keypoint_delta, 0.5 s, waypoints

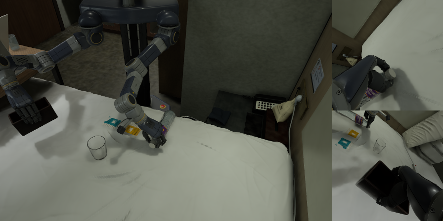R -575 687 711, 0 100 1, 73 0 -68, 71, tips 21 4 124, 20 91 125, 4 90 126, -13 89 122, -28 94 107. L -47 795 640, 4 99 11, -93 0 37, 22, tips 15 -30 124, 24 -64 125, 7 -70 125, -10 -40 60, -21 -40 54. Base. Camera 1481, 1 68 73, 100 -1 0

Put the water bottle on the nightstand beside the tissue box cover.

R500499501510501490489500509t498539494i501481500m500487498r500495500l499502499 L528424579486493405460491416t505465483i497523491m499519493r499498496l500498497 B500500500
